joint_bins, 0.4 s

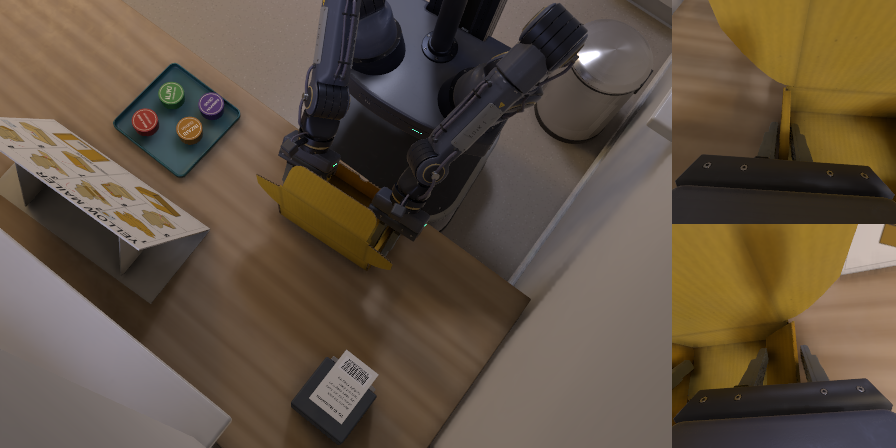R joints -54 29 -34 103 -24 26 44, 533 -50 49, 59 9 -80, -3 -99 -13, 46. L joints -42 22 -31 112 -52 18 51, 538 148 27, 66 -1 -76, -4 -100 -3, 17. Torso joints 288. Base. Camera 1006 247 1513, -30 -13 -95, -53 85 5

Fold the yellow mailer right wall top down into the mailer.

102 141 100 138 105 113 153 34 128 128 128 128 128 128 128 39 128 128 128 128
